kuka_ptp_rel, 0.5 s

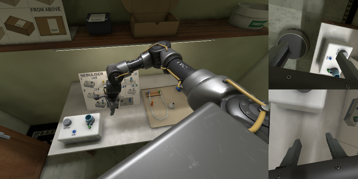R joints 81 21 -104 99 -59 -8 76, 489 -78 134, 1 26 -96, 100 -3 0, 56. L joints 123 53 -123 128 -74 12 -134, 419 354 322, 0 -1 -100, 91 -43 0, 110. Torso joints 857. Base. Head -31 50. Camera 117 -40 749, 55 -33 -77, -51 -86 0

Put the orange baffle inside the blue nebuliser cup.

R: PTP_REL {A1 -5.46, A2 26.18, A3 1.15, A4 10.10, A5 11.69, A6 -0.59, A7 -8.10}
L: PTP_REL {A1 -0.17, A2 -0.02, A3 -0.05, A4 -0.05, A5 0.09, A6 -0.16, A7 -0.03}
SET_torso({t1 1.1})
